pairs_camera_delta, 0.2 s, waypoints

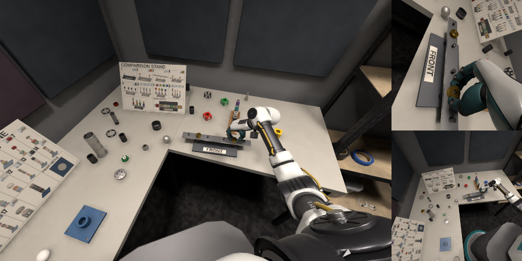R 199 43 835, 1 67 74, -85 -38 35, 20, tips 15 29 124, 24 64 125, 6 64 125, -10 40 58, -21 40 53. Base. Head -18 48. Camera 736, 0 -66 -75

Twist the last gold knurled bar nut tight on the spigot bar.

position x=+0 y=+0 z=+0 rotation rx=+0.4 ry=+17.7 rz=+20.0 grip=-15 thumb thumb_x=+2 thumb_y=+16 thumb_z=-5 index index_x=-1 index_y=-7 index_z=-2 middle middle_x=+0 middle_y=-7 middle_z=-3 ring ring_x=+0 ring_y=+1 ring_z=-1 little little_x=+0 little_y=+1 little_z=-2 | base forward=+0 left=+0 turn_left=+0.0
